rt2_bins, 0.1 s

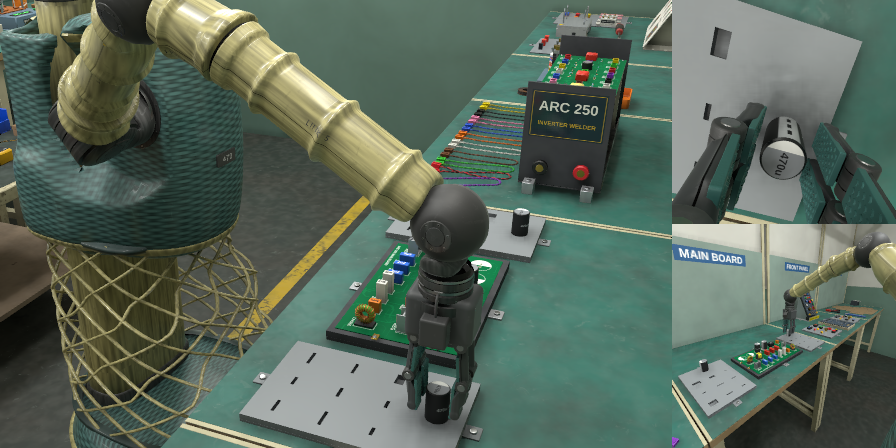R 876 -459 40, 0 0 -100, 99 13 0, 39. Base. Camera 1155 -1192 639, -45 78 -43, 87 50 0

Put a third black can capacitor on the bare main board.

0 128 128 127 128 128 128 166 128 128 128
